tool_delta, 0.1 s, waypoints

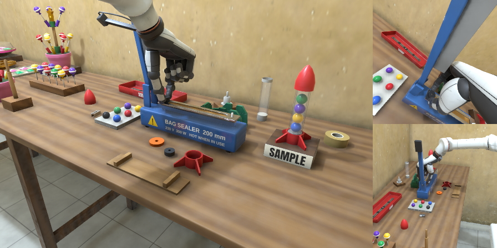R -57 238 716, 0 100 0, 54 0 84, 9, tips 19 43 177, 26 84 178, 9 63 99, -14 58 88, -31 57 80. Base. Camera 344, 0 42 91, 100 0 0

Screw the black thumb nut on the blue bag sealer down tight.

R501499501500500499499t504497500i496503500m500500500r500500500l500500500 B500500500
